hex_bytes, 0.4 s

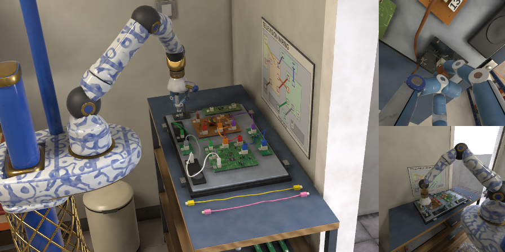R -101 987 1920, 0 100 3, -94 1 -34, 10, tips 0 19 120, 12 4 148, -8 -1 146. Base. Camera 1053, -3 49 87, 100 6 0

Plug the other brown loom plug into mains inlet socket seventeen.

7F07FE8307D792E753FFF800800800800800800800800800800800800
